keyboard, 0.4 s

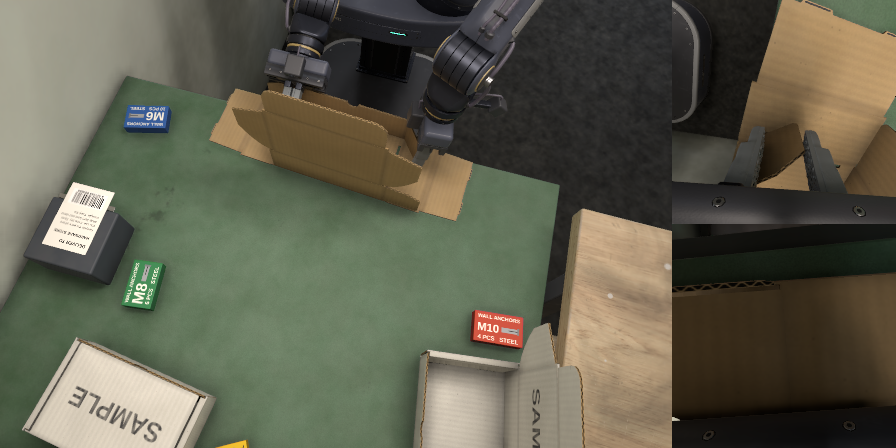R -89 780 497, -26 40 -88, 96 0 -28, 2. L 158 791 445, -12 99 -7, -12 -9 -99, 33. Base. Camera 1629, 1 93 35, 100 -1 0

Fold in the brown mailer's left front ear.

R> x2 L> a43 f7 w16 i8 q12 j4 x6
